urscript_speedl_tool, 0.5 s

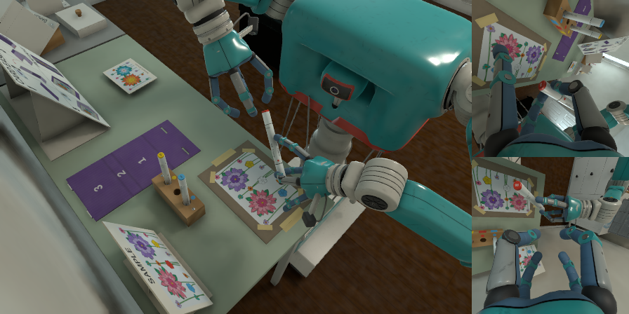R 35 387 407, 45 83 -33, 6 -40 -92, 44, tips 0 -29 123, 28 0 123, 0 28 123, -29 0 123. L 116 561 373, -64 59 49, -75 -35 -57, 9, tips 0 10 122, 81 0 120, 0 -13 122, -79 0 121. Base. Camera 740, 2 80 60, 100 -3 0

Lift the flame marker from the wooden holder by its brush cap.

speedl(in_tool([0.006, 0.009, 0.043, -0.01, 0.02, -0.01]), a=5) # right
rq_move(166) # right
set_thumb([0.000, 0.000, 0.000]) # right
set_index([0.000, 0.000, 0.000]) # right
set_middle([0.000, 0.000, 0.000]) # right
set_ring([0.000, 0.000, 0.000]) # right
speedl(in_tool([0.019, 0.024, -0.066, -0.07, -0.27, -0.79]), a=5) # left
rq_move(255) # left
set_thumb([0.000, 0.000, 0.000]) # left
set_index([0.000, 0.000, 0.000]) # left
set_middle([0.000, 0.000, 0.000]) # left
set_ring([0.000, 0.000, 0.000]) # left
set_base([0.000, 0.000, 0.000])
